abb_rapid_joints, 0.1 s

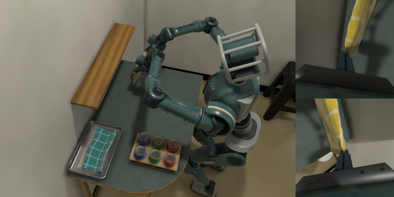R joints 100 44 -90 100 68 -72 -36, 593 -182 934, 61 5 -79, 79 8 61, 2. L joints 108 14 -100 90 70 -79 -6, 574 18 937, 62 5 -79, -78 -8 -62, 2. Torso joints 251. Base. Camera 56 998 2064, 25 -57 -78, -90 -43 2
T_ROB_R: MoveAbsJ [99.8,43.9,-90.0,99.7,67.9,-72.3,-36.0], vmax, fine, tool0;
T_ROB_R: g_MoveTo 1.8;
T_ROB_L: MoveAbsJ [108.4,14.5,-99.7,89.8,69.8,-79.0,-5.9], vmax, fine, tool0;
T_ROB_L: g_MoveTo 2.2;
Set_torso [250.6];
Set_base [0.0,0.0,0.0];

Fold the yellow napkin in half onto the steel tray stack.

T_ROB_R: MoveAbsJ [101.1,44.5,-89.4,101.9,67.3,-74.1,-33.3], vmax, fine, tool0;
T_ROB_R: g_MoveTo 0.0;
T_ROB_L: MoveAbsJ [109.7,15.4,-99.2,92.1,69.1,-79.0,-5.9], vmax, fine, tool0;
T_ROB_L: g_MoveTo 6.0;
Set_base [0.0,0.1,0.0];
